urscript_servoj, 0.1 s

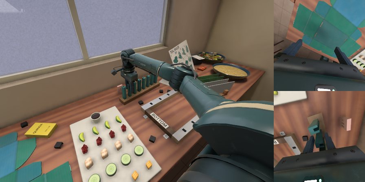R joints 77 40 -68 56 -106 95 -77, 590 -361 82, 0 0 -100, 100 1 0, 35. L joints 108 88 -89 115 -81 107 -134, 340 418 217, 0 0 -100, 30 -95 0, 110. Torso joints 396. Base. Camera 99 -52 489, 65 -48 -59, -60 -80 0
servoj([1.3374, 0.6959, -1.1946, 0.9797, -1.8451, 1.6535, -1.3473]) # right
rq_move(174) # right
servoj([1.8937, 1.5304, -1.5508, 2.0074, -1.4095, 1.8743, -2.3333]) # left
rq_move(0) # left
set_torso([0.396])
set_base([0.000, 0.000, 0.0000])

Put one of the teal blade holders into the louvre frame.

rq_move(255) # right
